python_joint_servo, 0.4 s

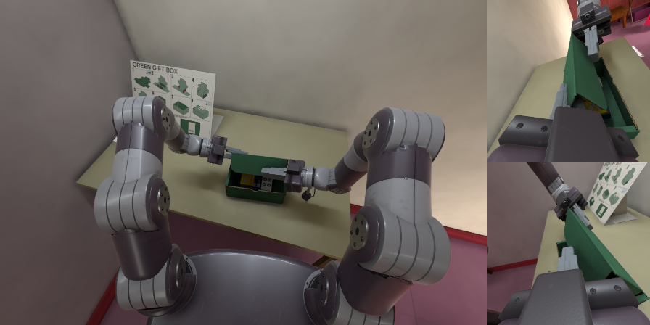R joints 9 23 34 113 -89 -74 11, 404 -29 158, 22 94 -27, 97 -22 1, 0. L joints 11 34 27 92 -103 -76 -9, 472 53 152, 9 -94 -32, -82 11 -56, 10. Torso joints 651. Base. Head 6 53. Camera 16 7 719, 60 6 -80, 10 -100 0
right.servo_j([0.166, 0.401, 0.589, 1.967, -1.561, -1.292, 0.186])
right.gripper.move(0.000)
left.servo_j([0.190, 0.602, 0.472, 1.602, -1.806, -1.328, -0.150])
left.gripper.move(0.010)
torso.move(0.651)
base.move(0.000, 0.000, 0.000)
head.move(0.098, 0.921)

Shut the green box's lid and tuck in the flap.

right.servo_j([0.167, 0.405, 0.601, 1.970, -1.553, -1.287, 0.163])
left.servo_j([0.196, 0.588, 0.495, 1.618, -1.789, -1.324, -0.230])
left.gripper.move(0.000)
